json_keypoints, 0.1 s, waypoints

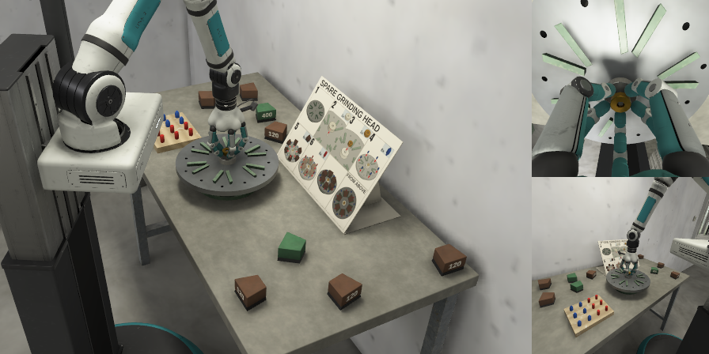R 306 379 113, 0 0 -100, -24 -97 0, 32, tips 0 -25 146, 23 -8 146, 14 19 146, -14 19 146, -22 -8 146. Base. Camera 475 -1098 1082, -3 81 -58, 100 5 2
{"arm": {"points": [305.6, 378.8, 232.8, 311.9, 404.4, 112.9, 299.4, 354.0, 112.7], "thumb": [0.0, -24.6, 146.1], "index": [22.6, -7.5, 146.4], "middle": [14.0, 19.2, 146.2], "ring": [-14.0, 18.9, 145.7], "little": [-22.4, -7.6, 146.2]}, "base": [0.0, 0.0, 0.000]}

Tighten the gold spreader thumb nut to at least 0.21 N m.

{"arm": {"points": [306.0, 378.5, 232.9, 293.8, 408.3, 113.0, 317.7, 349.1, 112.9], "thumb": [0.0, -29.6, 146.0], "index": [28.0, -9.4, 146.4], "middle": [18.0, 24.8, 146.1], "ring": [-18.2, 24.7, 146.3], "little": [-29.1, -9.4, 146.2]}, "base": [-0.3, -0.4, 0.000]}
